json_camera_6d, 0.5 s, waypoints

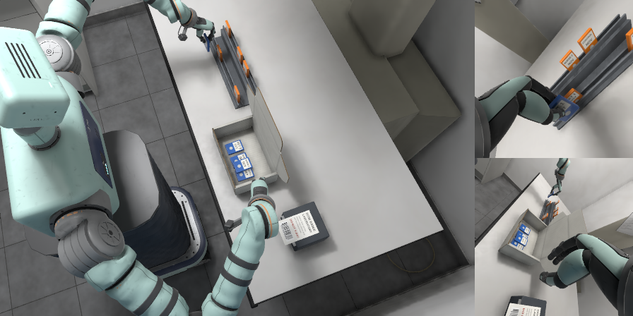R 62 105 997, 15 32 94, 1 -95 32, 26, tips 13 20 104, 18 59 106, 4 59 105. L -115 -439 1361, -2 36 93, -94 31 -15, 4, tips 13 -31 104, 17 -47 106, 4 -47 105. Base. Camera 1217, -1 -37 -93
{"right": {"position": [0.062, 0.105, 0.997], "rotation": [-0.989, 0.042, 0.141, 0.006, -0.947, 0.322], "gripper": 0.026, "thumb": [0.013, 0.020, 0.104], "index": [0.018, 0.059, 0.106], "middle": [0.004, 0.059, 0.105]}, "left": {"position": [-0.115, -0.439, 1.361], "rotation": [0.346, 0.877, -0.335, -0.938, 0.314, -0.148], "gripper": 0.004, "thumb": [0.013, -0.031, 0.104], "index": [0.017, -0.047, 0.106], "middle": [0.004, -0.047, 0.105]}, "base": [0.000, 0.000, 0.000]}

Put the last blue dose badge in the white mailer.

{"right": {"position": [0.063, 0.106, 0.997], "rotation": [-0.989, 0.041, 0.140, 0.006, -0.947, 0.321], "gripper": 0.026, "thumb": [0.013, 0.020, 0.104], "index": [0.018, 0.059, 0.106], "middle": [0.004, 0.059, 0.105]}, "left": {"position": [-0.067, -0.273, 1.268], "rotation": [0.333, 0.879, -0.341, -0.936, 0.266, -0.231], "gripper": 0.000, "thumb": [0.015, -0.046, 0.098], "index": [0.017, -0.037, 0.101], "middle": [0.003, -0.042, 0.103]}, "base": [0.000, 0.000, 0.000]}
